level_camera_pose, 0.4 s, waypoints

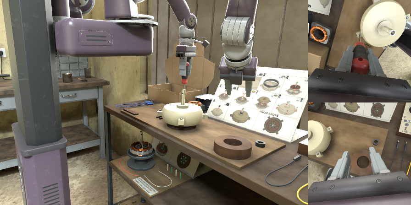R 268 132 703, 31 76 57, 89 -2 -46, 46. L 145 118 1052, -1 100 0, -64 -1 -77, 32. Base. Camera 352, 0 24 97, 100 -1 0
R567533426531576557589498454046 L536529513499600500436499423032 B500500500

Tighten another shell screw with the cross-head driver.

L537530513499600499493499400022
